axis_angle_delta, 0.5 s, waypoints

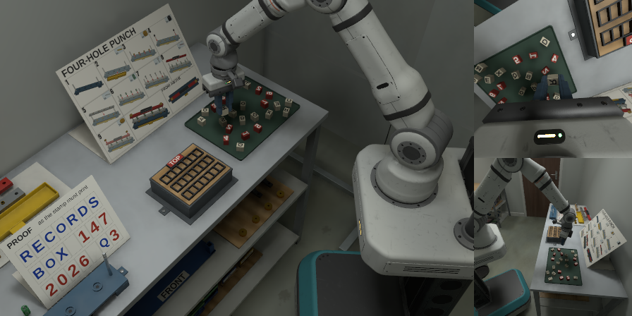R 528 -260 876, 0 8 -100, 83 56 4, 21. Base. Camera 439 863 1948, 3 -66 -75, -100 -5 1

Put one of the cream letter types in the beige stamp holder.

position: 4.8 9.5 0.0; rotation: 0.06 0.12 -0.99 51.9; gripper: 0.0
base: 0.0 0.0 0.0
